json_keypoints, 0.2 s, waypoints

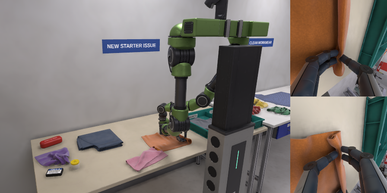R 506 -66 35, 0 -65 -76, 0 -76 65, 6, tips 0 -10 143, 12 13 145, -12 13 146. L 335 -68 35, 0 -65 -76, 0 -76 65, 2, tips 0 10 144, 12 -9 145, -12 -10 145. Base. Camera -803 968 815, 83 -49 -28, -51 -86 0
{"right": {"points": [506.2, 12.0, 125.6, 506.1, -56.7, 26.4, 506.2, -76.0, 43.1], "thumb": [0.0, -10.0, 142.8], "index": [11.5, 12.6, 145.4], "middle": [-11.5, 12.5, 145.5]}, "left": {"points": [335.4, 9.9, 126.3, 335.2, -76.5, 42.4, 335.1, -59.7, 28.0], "thumb": [0.0, 9.9, 143.7], "index": [11.5, -9.0, 144.8], "middle": [-11.5, -9.6, 145.0]}, "base": [0.0, 0.0, 0.000]}

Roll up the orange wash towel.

{"right": {"points": [506.2, 19.1, 120.4, 506.5, -53.6, 24.4, 506.5, -68.5, 37.8], "thumb": [0.0, -3.3, 140.1], "index": [11.5, 5.2, 142.5], "middle": [-11.5, 5.1, 142.6]}, "left": {"points": [334.4, 15.2, 121.4, 335.3, -72.4, 38.8, 335.2, -57.5, 25.5], "thumb": [0.0, 0.8, 139.6], "index": [11.5, -3.7, 142.9], "middle": [-11.5, -3.1, 142.4]}}
